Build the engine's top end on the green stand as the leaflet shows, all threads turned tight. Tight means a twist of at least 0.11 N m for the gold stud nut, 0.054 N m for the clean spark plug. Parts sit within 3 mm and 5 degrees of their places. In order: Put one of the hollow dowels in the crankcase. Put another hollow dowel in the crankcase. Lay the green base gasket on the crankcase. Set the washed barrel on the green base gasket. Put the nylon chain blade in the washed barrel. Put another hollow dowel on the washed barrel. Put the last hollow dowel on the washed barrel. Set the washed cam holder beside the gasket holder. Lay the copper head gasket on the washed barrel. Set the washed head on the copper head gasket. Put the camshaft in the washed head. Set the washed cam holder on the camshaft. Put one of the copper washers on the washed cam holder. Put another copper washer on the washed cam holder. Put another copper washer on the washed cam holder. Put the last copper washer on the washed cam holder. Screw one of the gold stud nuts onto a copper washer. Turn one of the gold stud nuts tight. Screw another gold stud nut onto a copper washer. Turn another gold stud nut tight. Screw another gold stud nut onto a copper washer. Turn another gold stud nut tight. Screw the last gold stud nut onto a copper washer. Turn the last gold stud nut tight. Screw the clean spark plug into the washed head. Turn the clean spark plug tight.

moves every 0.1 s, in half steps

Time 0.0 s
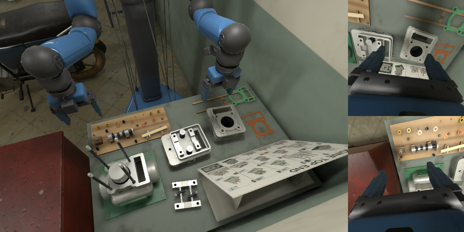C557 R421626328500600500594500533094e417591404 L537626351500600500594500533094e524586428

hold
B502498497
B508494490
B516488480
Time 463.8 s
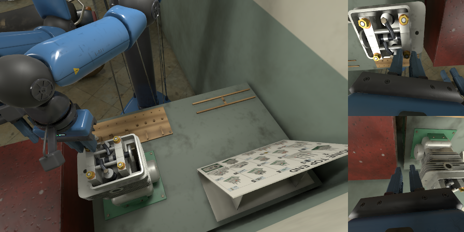C557 R405610301522591464585500552020e397587396 L442604291500600500401500485020e475553364

L499496502500396500500
L500494500500396500500
L500494500500396500500
L500496500500396500500
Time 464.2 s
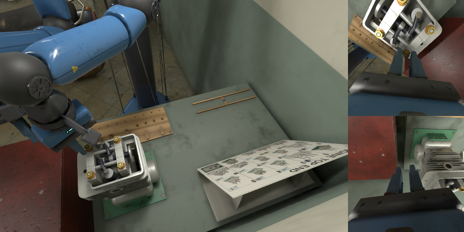C557 R405610301522591464585500552020e397587396 L442603291500600500442500419020e475553364

L500496500500396500500
L500494500500396500500
L500494500500396500500
L500494500499396502500
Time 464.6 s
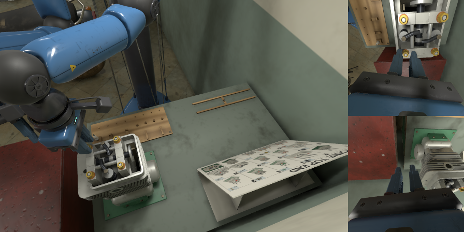C557 R405610301522591464585500552020e397587396 L442602291500600500518500402020e475553364

L500494500499396502500
L502496501500396500500
L501496503502396501500
L499496502502420501500
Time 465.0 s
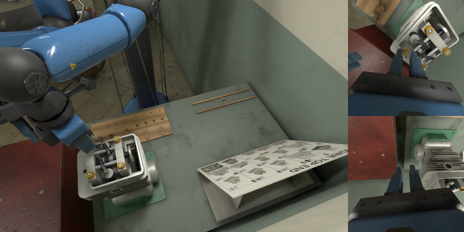C557 R405610301522591464585500552020e397587396 L442601291500600500582500442020e475553364

L500498500500462500500
hold
hold
L500498500
R502504505502498501503 L502492501
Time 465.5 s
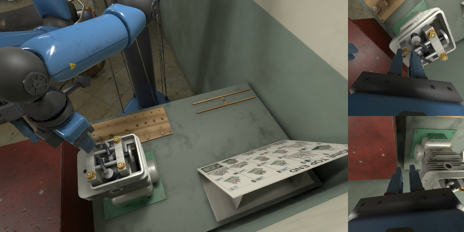C557 R405610301522591464585500552020e397587396 L442601291500600500587500450020e475553363

R504516510503494503500 L506480502
R509534521506488507500 L523478507497498503500
R513552531511482511500 L547482513494496504500
R518564540512478513500 L569490522493492508500
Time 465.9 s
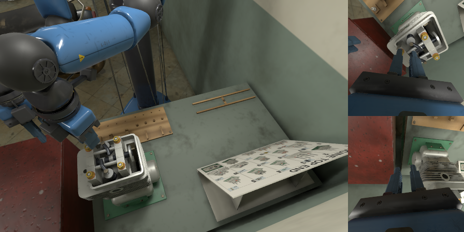C557 R406616304521593469582501558023e398588399 L446597292499600498587500451020e478557366

R519572544514474514500 L585494526490490509500
R518574546513472516500 L594502529486490507500
R519574544513472516500 L593510531484490508500
R519574544516474515500 L590520534482488508500
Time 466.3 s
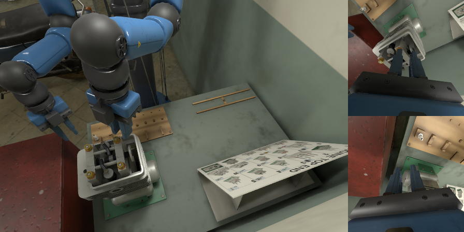C557 R411634315513598484566504575023e399589404 L467597299492599486591502458020e491571377

R517572544516474515500 L587526535483486506500
R515570543514474514500 L586530537483488506500
R515568543512474513500 L584534538481488505500
R514556536510480513500 L581536539481488505500
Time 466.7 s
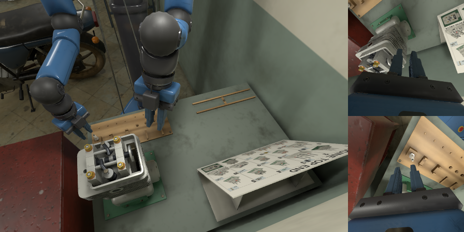C557 R414651325504600496549501587023e400589406 L486604307489595471594501467020e501583396

R510538523507486509500 L577534540483488504500
R504520512505492504500 L564528533486490503500
R500506504 L545520523490492503500
L523510512
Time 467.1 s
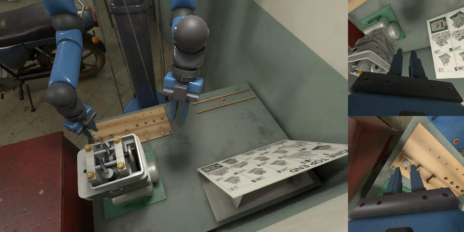C557 R416656328500600500543500590023e400589406 L500610315489591460597501475020e505587412

L509504504498498499500
hold
R500500500
hold
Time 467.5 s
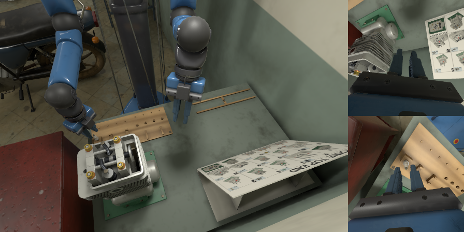C557 R416656328500600500543500590023e400589406 L502610315490591459597500475020e506588413

R502506501
R502514501
R501522498
R501526498
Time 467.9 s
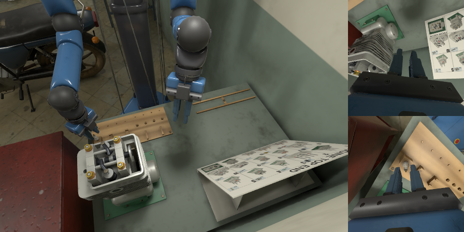C557 R416660328500600500543500590023e400589406 L502610315490591459597500475020e506588413

R500524500
R500518500
R500510500
hold
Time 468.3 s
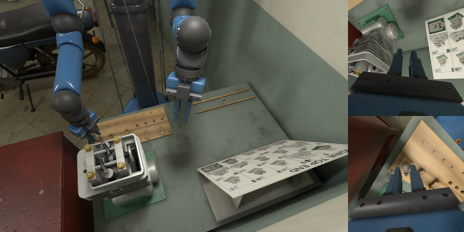C557 R416664328500600500543500590023e400589405 L502610315490591459597500475020e506588413

hold
R500500500
hold
R500500500500498500477
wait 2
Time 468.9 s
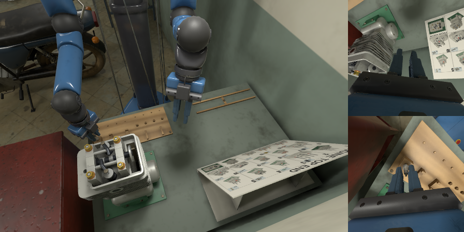C557 R416664328500600500542500591010e400589405 L502610315490591459597500475020e506588413

hold
hold
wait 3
R500486500
R501470498
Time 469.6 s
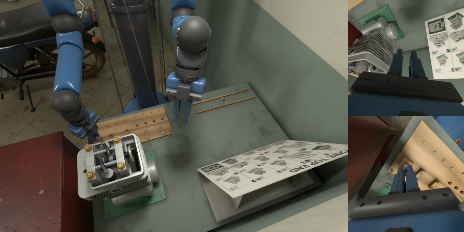C557 R416663328500600500542500591009e400589405 L502610315490591459597500475020e506588413

R503460493
R502456484
R504450465499496502500
R506444448499494502500
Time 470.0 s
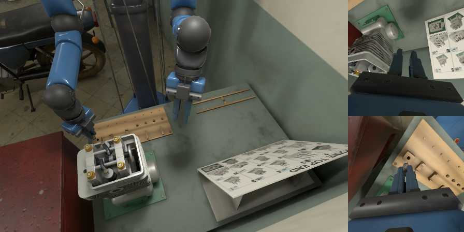C557 R416653324500600500541500591009e401588402 L502610315490591459597500475020e506588413

R507434436499494502500
R506430431500494504500
R504426432502492505500
R503424434502492505500
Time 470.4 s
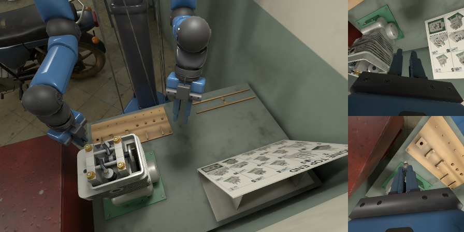C557 R418637309497600500536501593009e404585387 L502610315490591459597500475020e506588413

R502424436503494503500
R502422436501496503500
R503422439502496501500
R510422439502496501500
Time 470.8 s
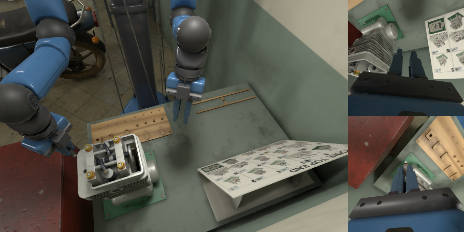C557 R419620295495600501533500595009e407578371 L502610315490591459597500475020e506588413

R522424440500496500500
R538432444499496497500
R560450453498496495500
R573470465499496493500
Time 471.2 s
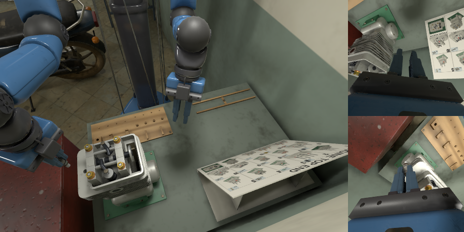C557 R427606283497600501530500596009e412568357 L502610315490591459597500475020e506588413

R561488482498498495500
R542498493498500495500
R520500498
L497498501
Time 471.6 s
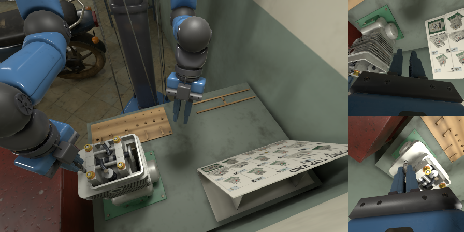C557 R437605280500600500529500596009e416565354 L502610315490591459597500475020e506588413

hold
hold
R500506500
R500510500
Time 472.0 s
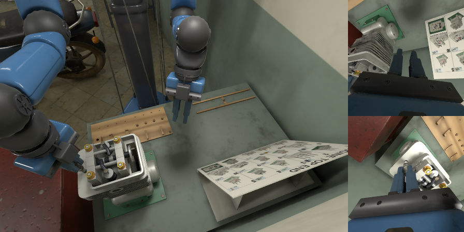C557 R437605280500600500529500596009e416565355 L501610315490591459597500475020e506588413

R499512502
R497512501
R497512501
R500514500
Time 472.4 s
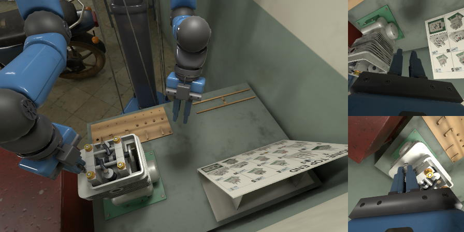C557 R437608280500600500529500596009e415565355 L502610315490591459597500475020e506588413

R500514500
R500510500
hold
hold
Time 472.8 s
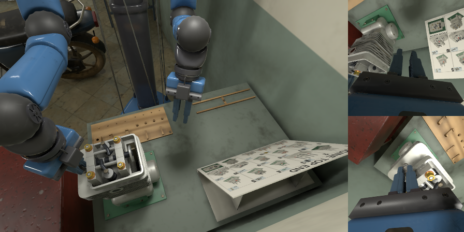C557 R437610280500600500529500596009e415565355 L502610315490591459597500475020e506588413

hold
hold
R498500499498544499500
R498500499499588502500
R498500499499602502500
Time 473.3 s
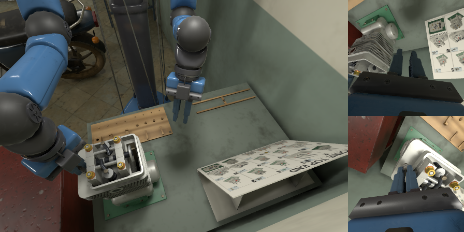C557 R437610280500600500558500581009e415566355 L502610315490591459597500475020e506588413

R498500499500602500500
R498500499500602500500
R498500499499602502500
R498500499499602502500
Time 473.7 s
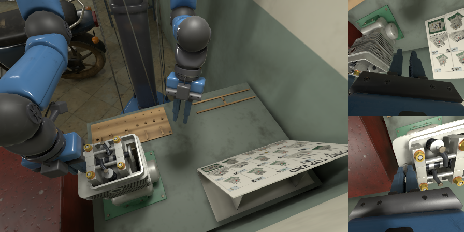C557 R437610280500600500599500516009e415566355 L502610315490591459597500475020e506588413

R499500502500604500500
R499500502500604500500
R499500502500602500500
R499500502500602500500
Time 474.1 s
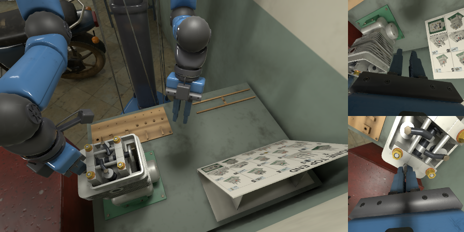C557 R437610280500600500586500449009e415566356 L502610315490591459597500475020e506588413

R499500502499604502500
R499500502499604502500
R500500500500602500500
R500500500500602500500
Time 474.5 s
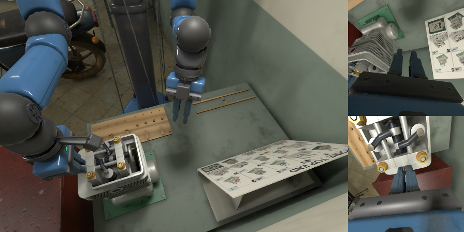C557 R437610280500600500515500401009e415566356 L501610315490591459597500475020e506588413

R500500500500604500500
R500500500500604500500
R500500500500602500500
R500500500500602500500
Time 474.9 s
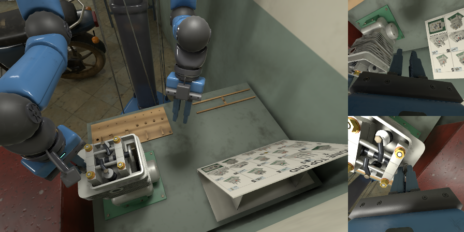C557 R437611280500600500448500415009e415566356 L501610315490591459597500475020e506588413

R500500500500596500500
R500500500500560500500
hold
hold
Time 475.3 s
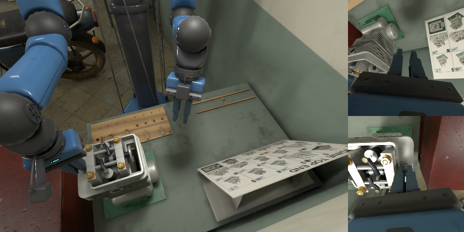C557 R437611280500600500411501455009e415566356 L502610315490591459597500475020e506588413

R500500500500500500500
hold
R500500500500500500510
R500500500500500500506
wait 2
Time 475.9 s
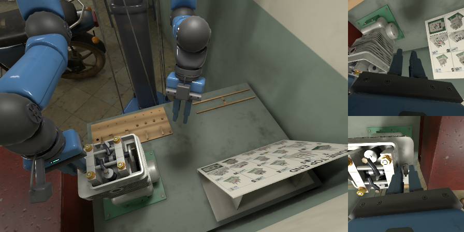C557 R437611280500600500411500455017e415566356 L501610315490591459597500475020e506588413

R500498500500492500500
R500498500500456500500
R500500500500418500500
R500500500500400500500
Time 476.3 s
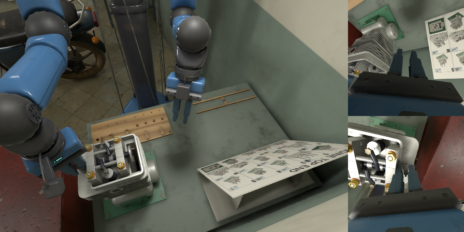C557 R437611280500600500423500436015e415566356 L501610315490591459597500475020e506588413

R500498500500398500500
R500498500500398500500
R500498500500398500500
R499500502500396500500
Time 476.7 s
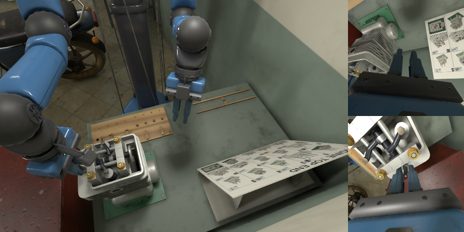C557 R437610280500600500501500400015e415566356 L502610315490591459597500475020e506588413

R501500503500396500500
R500500500501396498500
R500498500501396498500
R500498500500398500500
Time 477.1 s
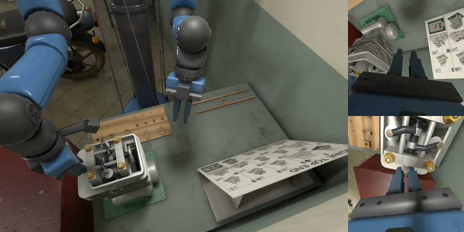C557 R437610280500600500572500431015e415566356 L502610315490591459597500475020e506588413

R500500500500398500500
R500500500500398500500
R499498502500398500500
R499498502500398500500
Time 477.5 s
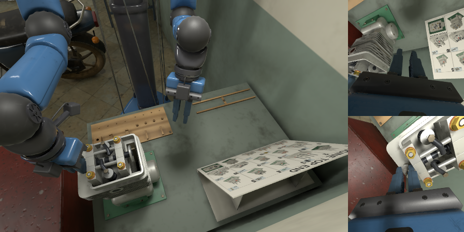C557 R437610280500600500600500502015e415566356 L502610315490591459597500475020e506588413

R500500500500396500500
R500500500500396500500
R500498500500398500500
R500498500500398500500
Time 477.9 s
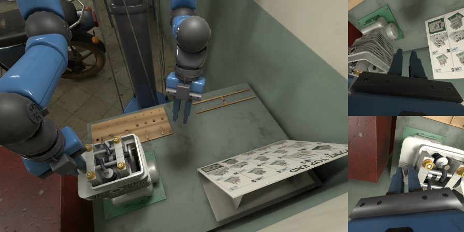C557 R437610280500600500569500573015e415566356 L501610315490591459597500475020e506588413

R500500500500396500500
R500500500500396500500
R499498502500398500500
R499498502500398500500
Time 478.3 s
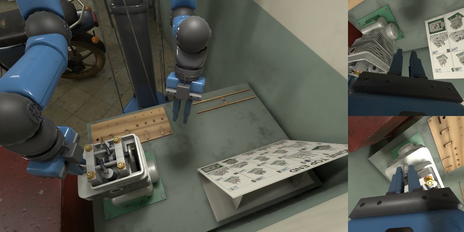C557 R437610280500600500496500600015e415566356 L502610315490591459597500475020e506588413

R500500500500398500500
R500500500500398500500
R500498500501396498500
R500498500501396498500
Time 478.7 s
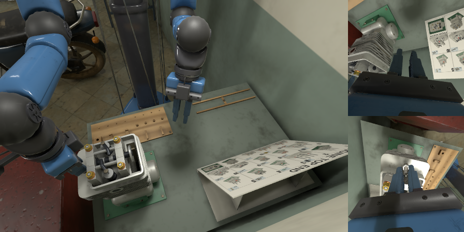C557 R437610280500600500426500567015e415566356 L502610315490591459597500475020e506588413

R500500500500398500500
R501500503500398500500
R501498503500404500500
R500498500498440499500
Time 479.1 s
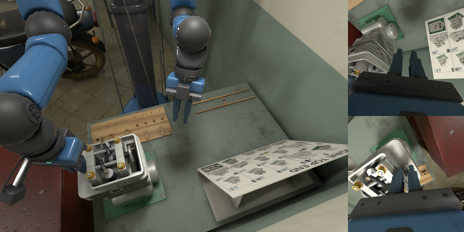C557 R437610280500600501400500497015e415566356 L501610315490591459597500475020e506588413

hold
R500500500500498500500
hold
R500500500500500500485
hold
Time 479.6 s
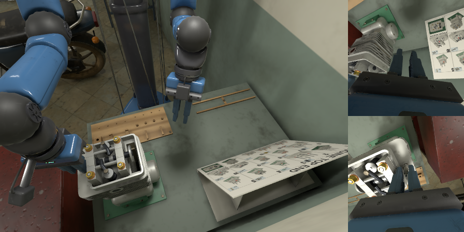C557 R437610280500600500401500488015e415566356 L501610315490591459597500475020e506588413

hold
hold
hold
hold
